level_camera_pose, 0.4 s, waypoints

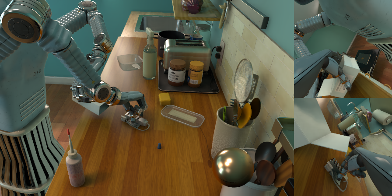R -23 588 788, 28 94 -20, 55 2 84, 14, tips 17 62 127, 16 115 127, 7 70 81, -9 63 72, -20 60 63. L -230 539 861, 20 94 -28, 44 17 88, 76, tips 16 -40 128, 25 -131 128, 6 -134 127, -11 -136 122, -27 -130 106. Camera 612, 1 54 84, 100 -3 0
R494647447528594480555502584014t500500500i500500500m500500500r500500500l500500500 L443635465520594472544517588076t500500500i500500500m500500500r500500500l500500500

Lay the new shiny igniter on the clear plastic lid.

R494647447528594480555502584006t499505499i500493500m500499500r499500500 L443635465520594472544517588061t500497500i500503500m500501500
